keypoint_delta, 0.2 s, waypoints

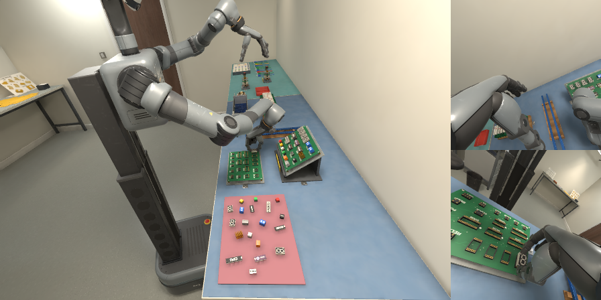R 77 614 898, 0 100 0, -95 0 30, 12, tips 17 28 123, 25 67 125, 6 45 63, -14 43 56. L 109 187 1021, 0 100 0, -98 0 -22, 96, tips 17 13 122, 29 -106 123, 6 -107 125, -18 -107 121. Base. Camera 1509, -7 56 83, 99 12 0

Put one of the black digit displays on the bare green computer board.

R501501500487500505509499498t502509498i499492497m500499501r500500500 L500499500 B500500500
